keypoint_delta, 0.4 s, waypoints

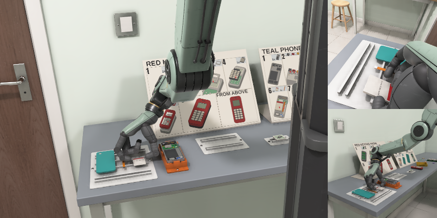R -116 541 927, 6 90 -43, -99 0 -13, 26, tips 22 25 129, 22 88 130, 7 52 89, -13 48 80. Base. Camera 1350, -2 37 93, 100 6 0

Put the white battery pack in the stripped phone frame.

R500501500504501501495502500t500500501i501500500m500500500r500500500 B500500500
